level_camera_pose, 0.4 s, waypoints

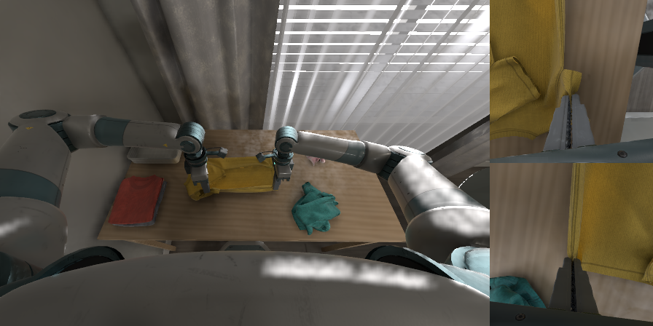R 136 665 302, 0 98 -19, -4 19 98, 3. L -153 605 264, 0 99 -17, 22 -16 -96, 4. Base. Head 0 57. Camera 1470, 0 84 54, 100 0 0
R534666325500598481496519598003 L462651316500599483522484404004 B500500500 E500500

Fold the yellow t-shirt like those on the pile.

R534665330500595470497530595002 L462649329500597474501474403003 E503500
